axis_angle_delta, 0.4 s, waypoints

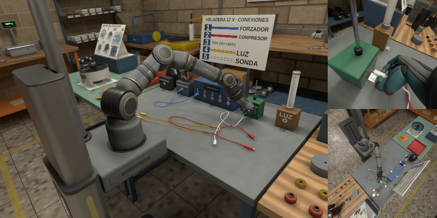R 623 -189 37, 42 17 -89, -5 -98 -21, 1, tips 15 28 90, 16 47 91, 6 38 53. Base. Camera -269 -632 573, 57 68 -46, 74 -67 -9

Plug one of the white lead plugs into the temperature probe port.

position: 1.2 0.0 0.1; rotation: 0.00 0.00 -1.00 9.4; gripper: 0.0; thumb: 0.4 2.1 -1.3; index: 0.5 -2.0 -1.5; middle: 0.0 0.0 -0.1
base: 0.0 0.0 0.0
